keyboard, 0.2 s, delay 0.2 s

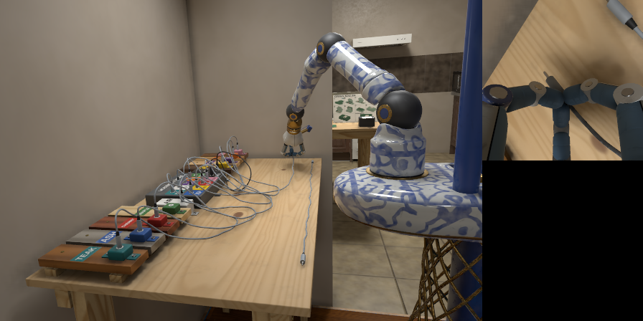R 212 347 1521, 0 84 54, 0 54 -84, 2, tips 0 -7 130, 9 4 132, -9 4 132. Base. Camera 395, -1 23 97, 100 6 0

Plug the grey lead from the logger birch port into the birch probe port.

> a6 r8 s1 k1 e3 j3 x2
